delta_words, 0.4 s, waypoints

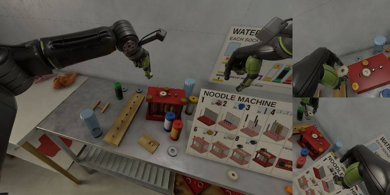R 265 227 311, 1 100 0, -16 0 99, 25, tips 15 19 124, 15 75 126, 6 43 74, -10 40 66, -21 39 60. L 11 304 477, 26 96 -2, -6 0 -100, 15, tips 15 -26 124, 16 -67 125, 6 -45 62, -10 -43 56, -22 -42 50. Base. Head 1 43. Camera 1402, 0 69 73, 100 0 0

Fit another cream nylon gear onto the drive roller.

R right 0 tipaway 0 open 1t501500500i500501500m500501499r500500500l500500500 L right 48 down 48 away 4 cw 2 close 15t501491498i501508498m500500500r500500500l501500501 B500500500
